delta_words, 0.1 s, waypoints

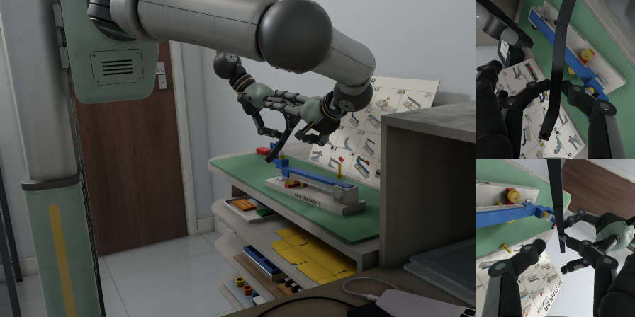R 135 237 1139, -37 47 80, -65 -75 14, 27, tips 0 -23 144, 23 102 129, 0 22 146, -23 102 129. L 102 250 1218, 58 74 -33, -67 67 31, 9, tips 0 15 144, 23 -77 145, 0 -12 146, -23 -78 145. Base. Camera 1203, -2 25 97, 100 6 0

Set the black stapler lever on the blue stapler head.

R up 1 tipaway 0 close 1t500500500i500500500m500499500r500500500 L right 21 up 3 near 8 tipnear 2 ccw 1 close 9t500479490i500500501m500533480r500500500 B500500500
